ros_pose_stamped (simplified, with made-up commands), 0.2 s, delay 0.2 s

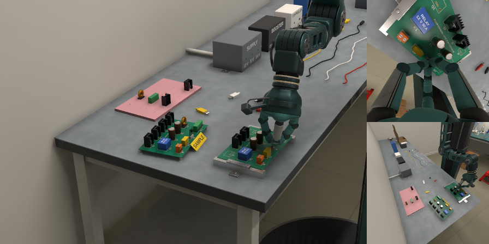R 160 277 49, 14 -20 -97, 9 -97 21, 2, tips 0 -6 151, 11 6 155, -9 5 153. Base. Camera -13 1522 763, 27 -84 -47, -96 -29 -4
pose: {position: {x: 0.1599, y: 0.2769, z: 0.0493}, orientation: {x: 0.991, y: 0.050, z: 0.064, w: 0.104}}
gripper: {position: 0.0024}
thumb: {thumb_x: 0.0000, thumb_y: -0.0059, thumb_z: 0.1509}
index: {index_x: 0.0106, index_y: 0.0061, index_z: 0.1549}
middle: {middle_x: -0.0089, middle_y: 0.0051, middle_z: 0.1533}
base: {forward: 0.0000, left: 0.0000, turn_left: 0.000}

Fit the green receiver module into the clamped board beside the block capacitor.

pose: {position: {x: 0.1598, y: 0.2771, z: 0.0451}, orientation: {x: 0.991, y: 0.050, z: 0.064, w: 0.104}}
gripper: {position: 0.0000}
thumb: {thumb_x: 0.0000, thumb_y: 0.0007, thumb_z: 0.1479}
index: {index_x: 0.0040, index_y: 0.0022, index_z: 0.1520}
middle: {middle_x: -0.0049, middle_y: 0.0032, middle_z: 0.1514}
